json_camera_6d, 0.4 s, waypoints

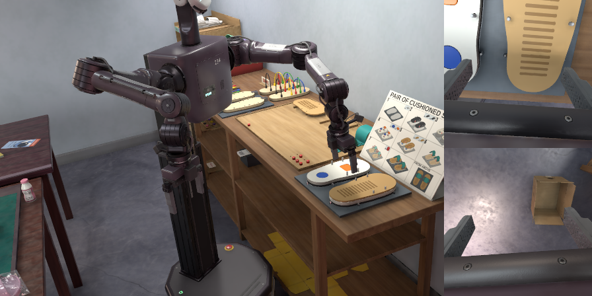R -101 147 1358, 12 89 43, 61 -41 68, 110. L 439 53 1686, 25 85 46, 33 37 -87, 110. Base. Camera 953, -13 -90 -42
{"right": {"position": [-0.101, 0.147, 1.358], "rotation": [-0.785, -0.176, 0.594, 0.607, -0.411, 0.680], "gripper": 0.110}, "left": {"position": [0.439, 0.053, 1.686], "rotation": [0.910, -0.371, 0.185, 0.327, 0.369, -0.870], "gripper": 0.110}, "base": [0.000, 0.000, 0.000]}

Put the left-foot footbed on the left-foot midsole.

{"right": {"position": [-0.102, 0.141, 1.362], "rotation": [-0.784, -0.173, 0.596, 0.608, -0.407, 0.682], "gripper": 0.110}, "left": {"position": [0.439, 0.048, 1.691], "rotation": [0.910, -0.370, 0.187, 0.327, 0.364, -0.872], "gripper": 0.110}, "base": [-0.078, 0.057, 0.114]}
